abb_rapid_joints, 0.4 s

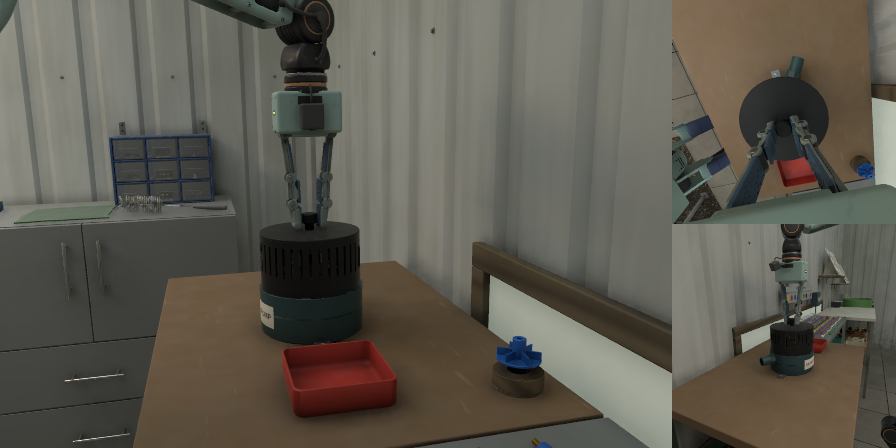R joints -11 31 12 75 -6 74 -67, 559 183 180, 0 0 -100, 100 1 0, 25. Torso joints 278. Camera 409 -653 326, 22 96 -19, 97 -23 -2
MoveAbsJ [-11.4,31.3,11.8,75.1,-6.1,74.2,-67.4], vmax, fine, tool0;
g_MoveTo 25.0;
Set_torso [278.0];

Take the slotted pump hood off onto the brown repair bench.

MoveAbsJ [-11.4,31.3,11.8,74.9,-6.1,74.5,-67.5], vmax, fine, tool0;
g_MoveTo 0.3;
